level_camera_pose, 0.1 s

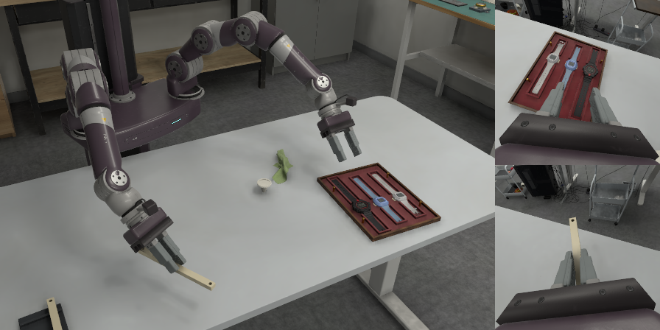R -153 774 757, 62 67 -41, -54 -1 -84, 15. L 304 755 1182, 39 69 -62, -84 -1 -54, 50. Base. Camera 869, 0 56 83, 100 -1 0
R462693439562567459446499416015 L576689546539569438416499446050 B500500500

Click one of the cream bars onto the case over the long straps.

R462693439562567459446499416000 B500501502
